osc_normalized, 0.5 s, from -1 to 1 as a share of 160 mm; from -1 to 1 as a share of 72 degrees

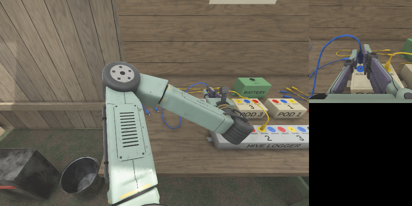R 744 -243 140, 99 0 -17, 0 -100 0, 11. Base. Head 0 40. Camera 241 0 503, 76 0 -64, 0 -100 0

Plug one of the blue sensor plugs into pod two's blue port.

[0.098, -0.001, -0.048, 0.000, 0.000, 0.000, 1.00, 0.000, 0.000, 0.000, 0.000, 0.000]
